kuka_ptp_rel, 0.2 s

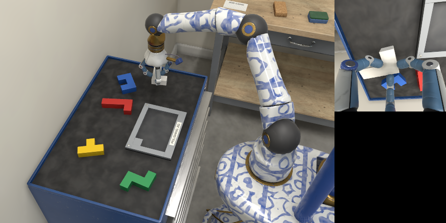R joints -122 -46 -126 80 -38 73 -57, 540 -228 76, 0 0 -100, 56 83 0, 33, tips 0 -26 133, 21 12 132, -21 12 132. Torso joints 574. Base. Camera 215 746 1053, 18 -63 -75, -96 -29 1

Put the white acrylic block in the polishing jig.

PTP_REL {A1 -0.66, A2 2.17, A3 -0.18, A4 3.47, A5 1.23, A6 -1.68, A7 18.76}
GRIP(18.6)
